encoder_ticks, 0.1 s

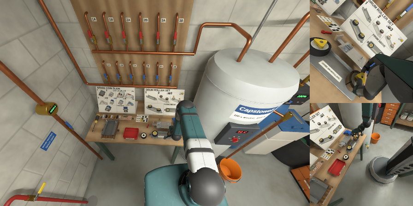R joints 6 89 94 -43 0, 542 -31 51, 5 0 -100, 99 -10 6, 11, tips 17 29 106, 17 65 108, 6 44 63. Torso joints 936. Camera 18 166 1106, 66 -6 -75, -9 -100 0
2111,3060,3119,1556,2050,11,17,29,106,17,65,108,6,44,63,936

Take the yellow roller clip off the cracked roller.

2111,3053,3126,1557,2050,0,18,38,102,20,52,101,6,44,63,936
